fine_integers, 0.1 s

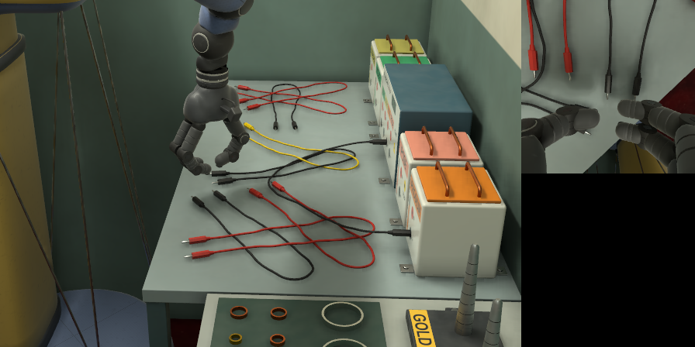R 445 -360 59, -5 5 -100, -80 -60 1, 19, tips 0 -22 158, 15 20 160, -15 20 160. Base. Camera 604 -1704 682, -4 90 -43, 100 5 0
44464,-35985,5914,-27835,13995,990,1944,0,-2157,15843,1517,2036,15984,-1517,2039,16002,0,0,0

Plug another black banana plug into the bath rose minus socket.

45093,-36449,5366,-27920,14047,1046,1938,0,-2203,15833,1517,2009,15970,-1517,2028,16010,2,-2,-4
